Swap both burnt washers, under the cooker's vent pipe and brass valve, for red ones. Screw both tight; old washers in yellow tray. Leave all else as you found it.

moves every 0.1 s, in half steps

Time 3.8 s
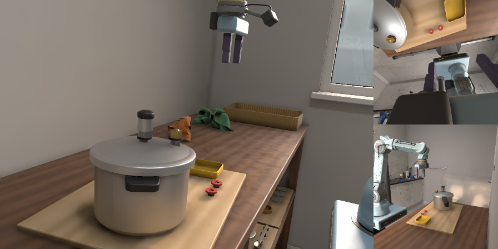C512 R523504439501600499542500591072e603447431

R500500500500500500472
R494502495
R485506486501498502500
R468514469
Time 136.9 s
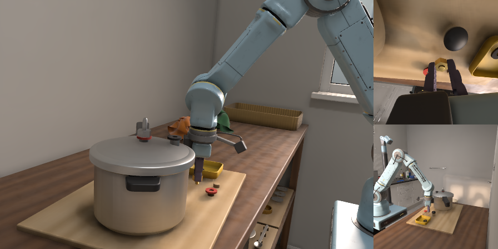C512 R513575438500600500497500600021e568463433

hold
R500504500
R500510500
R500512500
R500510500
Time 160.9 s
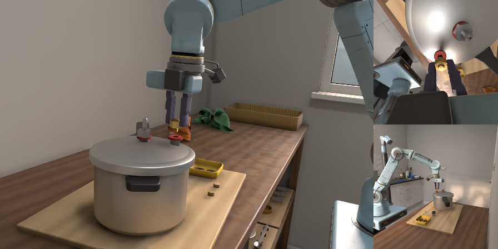C512 R500535405500600500416500555020e575458425

R500504500
R501508502
R501512502
R501512502
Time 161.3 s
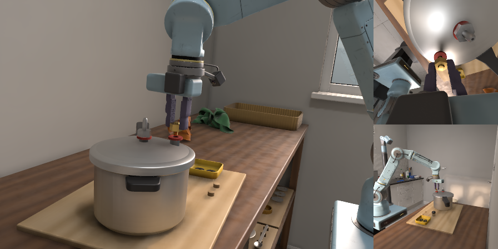C512 R501537405500600500416500555020e575458425

R500510500
R500510500
R500508500
R500508500
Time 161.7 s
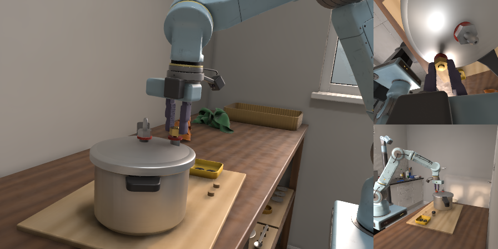C512 R501539405500600500416500555020e574458425

R500500500
hold
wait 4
R499500498500524503500
R498500497500550503500
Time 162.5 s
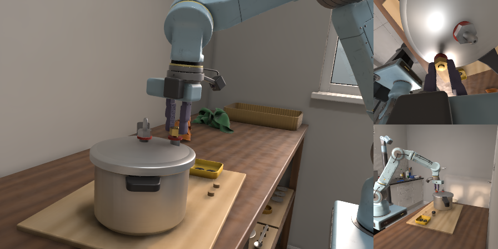C512 R500539405500600500420500560020e574458425

R497500495500576500500
R494500495500596500500
R492500496498604501500
R490500497498604501500
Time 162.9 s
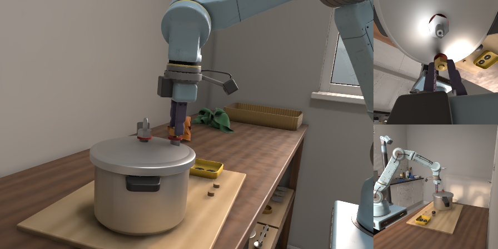C512 R499539404500600500476500597020e574459420

R492500499498606501500
R491500501498610501500
R492500503498610501500
R493500505498610501500
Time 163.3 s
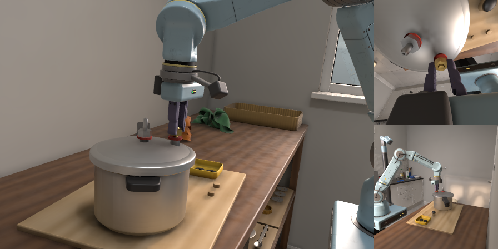C512 R497539404500600501554499584020e573460415

R495500506498612501500
R496500508497610502500
R497500510497610502500
R500500510498612501500
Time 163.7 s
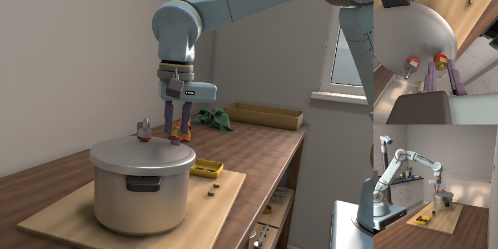C512 R496539406500600501599500515020e573461411

R502500510498612501500
R504500509497612502500
R506500508498612501500
R507500507498610501500
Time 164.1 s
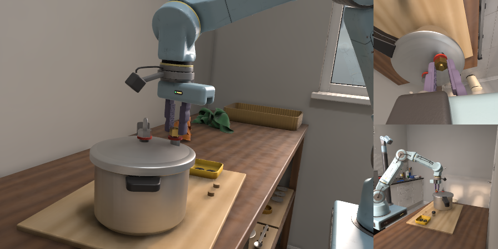C512 R496539408501600500577500436020e573461405

R509500506498592501500
R507500503498568501500
R506500501498540501500
hold
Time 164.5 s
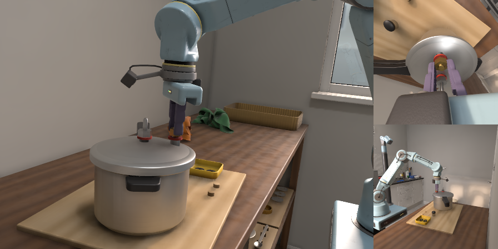C512 R497539409500600500533500406020e574462402

hold
R502500499500500500512
hold
hold
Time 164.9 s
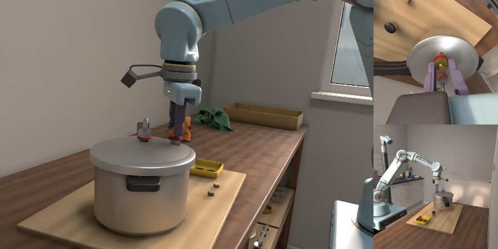C512 R497539409500600501531500405028e574462401

hold
R502500499500496500500
R497500502500478500500
R492498506499454498500
